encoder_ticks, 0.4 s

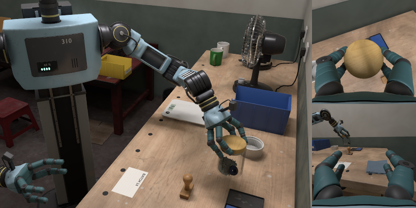R joints 52 58 -98 100 -127 -41 -85, 490 -92 916, 55 83 10, 84 -55 -1, 98, tips 19 -57 131, 19 57 131, -19 58 131, -19 -58 131. L joints 25 52 -14 100 -150 75 -51, 598 436 963, 64 25 -73, 37 -93 1, 64, tips 19 40 130, 19 -41 131, -19 -42 131, -19 42 131. Torso joints 695. Camera 1196 -66 1527, -81 33 -49, 38 93 1
2644,2712,929,3184,606,1585,1084,98,19,-57,131,19,57,131,-19,58,131,-19,-58,131,2337,2635,1887,3189,346,2906,1464,64,19,40,130,19,-41,131,-19,-42,131,-19,42,131,695

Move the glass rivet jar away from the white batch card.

2643,2712,929,3183,606,1583,1084,98,18,-57,131,19,57,131,-19,57,131,-19,-57,131,2365,2626,1842,3020,272,2833,1542,49,18,4,120,21,14,108,-18,14,107,-18,-14,107,696
